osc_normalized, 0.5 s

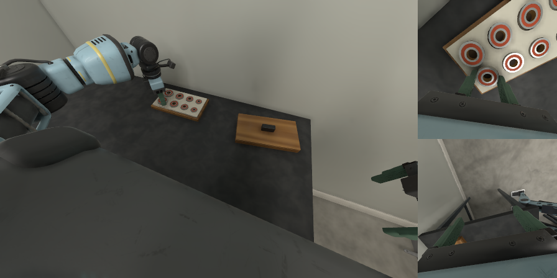R 395 -329 909, -2 0 -100, -100 0 2, 110. L 571 423 816, 0 0 -100, -67 -74 0, 46. Base. Head 23 57. Camera 192 27 1257, 50 21 -84, 39 -92 0

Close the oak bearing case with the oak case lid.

[0.000, 0.000, 0.000, 0.000, 0.000, 0.000, -1.00, 0.000, 0.001, 0.012, 0.000, 0.000, 0.000, -0.11, 0.000, 0.000, 0.000, 0.000, 0.000]
